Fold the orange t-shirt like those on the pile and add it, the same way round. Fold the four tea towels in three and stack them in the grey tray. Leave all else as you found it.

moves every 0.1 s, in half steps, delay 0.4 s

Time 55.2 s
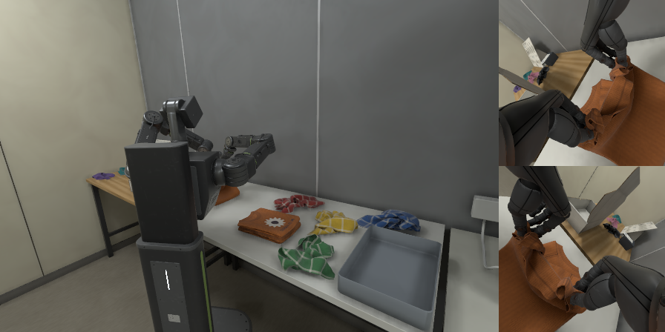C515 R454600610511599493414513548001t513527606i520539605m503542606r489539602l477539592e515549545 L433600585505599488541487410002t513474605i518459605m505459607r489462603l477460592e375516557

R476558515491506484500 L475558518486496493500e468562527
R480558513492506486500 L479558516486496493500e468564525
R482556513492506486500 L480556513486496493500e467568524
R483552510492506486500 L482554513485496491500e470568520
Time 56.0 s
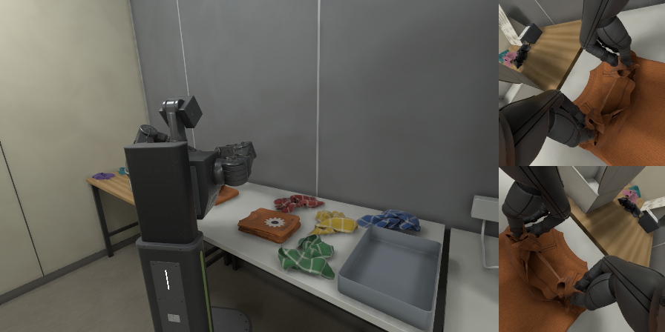C515 R444620617527594481422533553001t513527606i520539604m503542606r489539602l477539592e491559553 L422619593515594470543467416002t513474605i518459605m505459607r489462603l477460592e362533565

hold
hold
hold
hold
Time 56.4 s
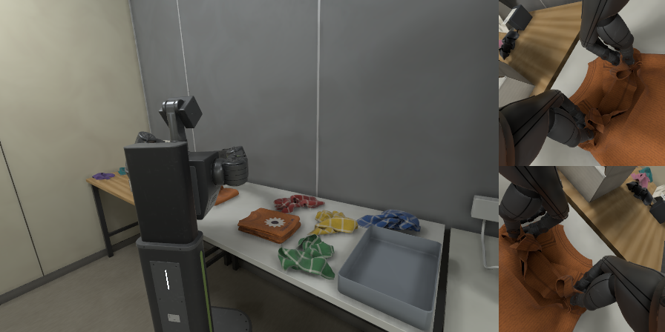C515 R441626619533591475426541553001t513527606i520539604m503542606r489539602l477539592e479565553 L420626595519591463543459420002t513474605i518459605m505459607r489462603l477460592e358541567

hold
hold
R503498497e498510501 L503498497
hold
hold
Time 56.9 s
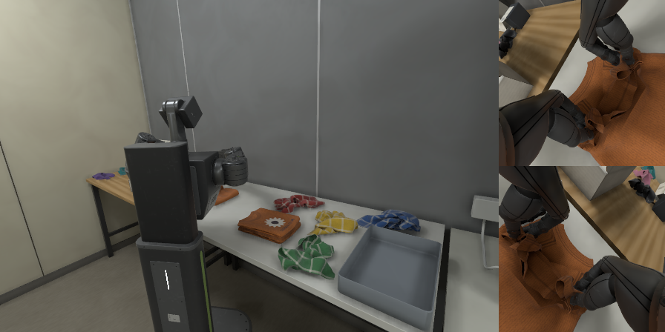C515 R441626618534591475427542553001t513527606i520539604m503542606r489539602l477539592e478565553 L420626595520591463542458420002t513474605i518459605m505459607r489462603l477460592e358541567

hold
hold
hold
R502498495505498506500t502522492i497493497m500496497r500502501l499502501 L503498497506502504500t502480493i498509496m499505496r500498500l499498500
R501498493510496513500t501509496i499503500m500506499r499511501l498508501e550508500 L504498498514504507500t501492497i500496500m498494499r499490501l498490501
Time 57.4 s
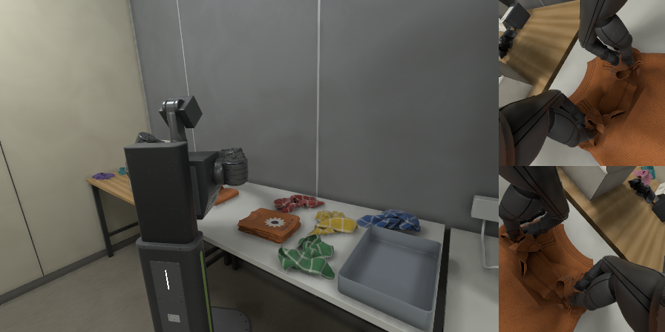C515 R441626618534591475427542553001t512527606i520539604m503542606r489539602l477539592e479566553 L420626595520591463542458420002t513474605i518459605m505459607r489462603l477460592e358541567

R501498493513494520500t500494499i499518502m500514500r499521502l498522501 L504498498522504510500t500506499i500483501m498482499r499477502l498480501
R500498491514494522500t500488499i501523501m500517500r500523500l500522500 L504500498525506511500t500512499i500479500m499481500r499477501l501477500
R499500492514492522500t500485499i499522498m500514499r501515499l501515499 L504500498525506511500t500515500i500480499m500486499r501486499l502484499
R497500493514492522500t500491499i499512498m500510499 L502502499525506511500t500508500i500490499m500491499r501494498l502493499
R498500495514492522500t500497500i499504499m500505500r501502499l501504499 L502500499524506509500i500497499l501497499
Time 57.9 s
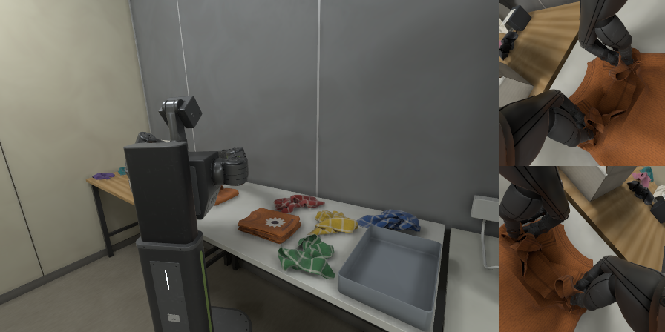C515 R441627618531592478424538553003t512528605i519542605m503545605r488545603l476544593e485566553 L420626595517593466542462417004t513472605i518456606m504455606r489456603l475455593e360540567

R498500495515494524500 L503500501525506511500i500501500m500498500
R498500496514494522500 L503500501523506512500r500499500
R497500497514494522500 L501500502523506512500
R493500503514494522500 L498500505525504511500
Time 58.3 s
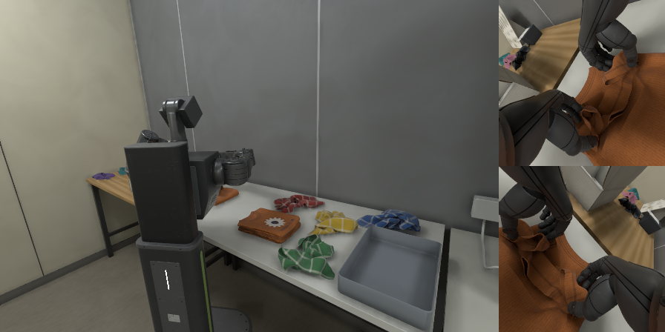C515 R441627618522597486419526553035t512515604i518564605m503561605r489563603l476563592e492567553 L420627596511597477541475413036t513485604i518436605m503438605r489438603l477436592e362538568

R488500508514496522500 L491498510524504509500
R483498516514498522500 L484498518524502509500
R477498521514500522500 L478498525524502509500
R474498525512500523500 L475498527524502509500e509498500
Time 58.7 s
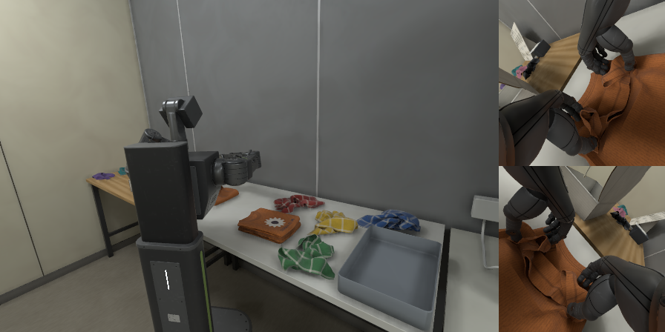C515 R440627618510599494415512551037t512515605i518564605m503564605r489564602l477566592e500570551 L420627596505599490539489409037t513486604i518436605m503436605r489436602l477434592e366537568

R470498526512500521500 L473498527522502510500e509498500
R470498526510500517500 L473498527518502507500
R470498526 L471500528513500505500
R468500527506500508500 L469500529511500504500
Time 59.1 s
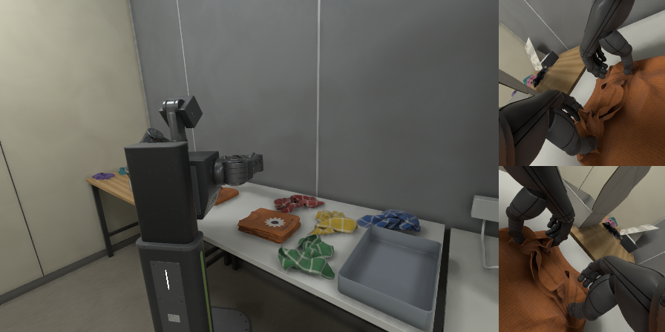C515 R436627621496600503413495550037t512515605i518564605m503564605r489564602l477566592e501575550 L417627600499600504538505408037t513486604i518436605m503436605r489436602l477434592e368537568

R467500528 L467500530
R468500525504500505500 L468500527505500502500
R471500524504502505500 L472500526505500502500
R478500519504502505500 L478500519506500504500
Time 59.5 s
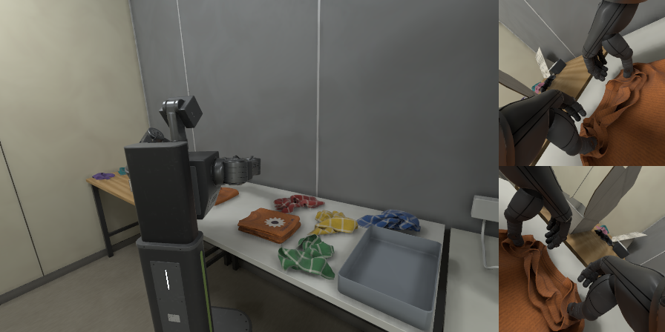C515 R431627626487599507414485549037t512515605i518564605m503564605r489564602l477566592e495578551 L413627605495599514537515408037t513486604i518436605m503436605r489436602l477434592e367537568

R484498514504502505500 L484498514506500504500
R492486508502506504500 L488486508504504500500e493490494
R499472503501510502500 L493472503502508499500e482480488
R503450501499514498500 L496452500499512498500e466476482
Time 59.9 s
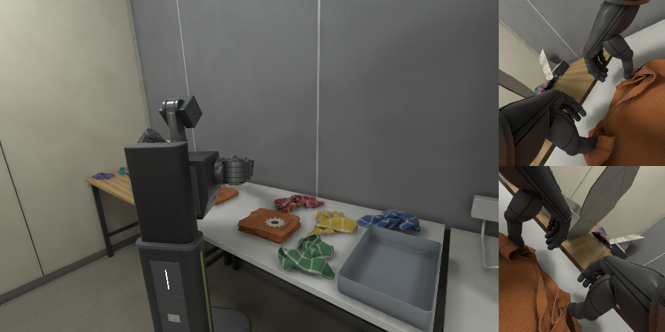C515 R426627630485598509415482549037t512515605i518564605m503564605r489564602l477566592e488579551 L408627610494598516537518409037t513486604i518436605m503436605r489436602l477434592e365537568

R504436500498516496500 L497438497497514499500e449480479
R505434502498516496500 L496434495496514500500
R503440501498516496500 L496440495496514500500
R502460499 L498460496497510499500
